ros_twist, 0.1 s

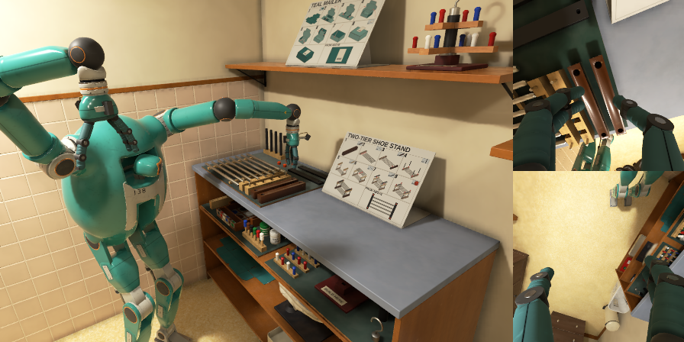R 400 -308 1253, 0 0 -100, -1 100 0, 126, tips 0 -75 146, 12 74 147, -12 74 147. L 543 491 986, 0 0 -100, 64 -77 1, 40, tips 0 29 145, 12 -28 147, -12 -28 147. Base. Camera 1112 -783 1485, -48 80 -36, 87 50 -4

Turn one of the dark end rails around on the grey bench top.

right_twist: {linear: {x: 0.000, y: 0.000, z: 0.000}, angular: {x: 0.00, y: 0.00, z: 0.00}}
right_gripper: {position: 0.126}
right_thumb: {thumb_x: 0.000, thumb_y: 0.000, thumb_z: 0.000}
right_index: {index_x: 0.000, index_y: 0.000, index_z: 0.000}
right_middle: {middle_x: 0.000, middle_y: 0.000, middle_z: 0.000}
left_twist: {linear: {x: 0.003, y: -0.052, z: -0.095}, angular: {x: 0.00, y: 0.00, z: 0.66}}
left_gripper: {position: 0.040}
left_thumb: {thumb_x: 0.000, thumb_y: 0.000, thumb_z: 0.000}
left_index: {index_x: 0.000, index_y: 0.000, index_z: 0.000}
left_middle: {middle_x: 0.000, middle_y: 0.000, middle_z: 0.000}
cmd_vel: {linear: {x: 0.000, y: 0.000}, angular: {z: 0.00}}
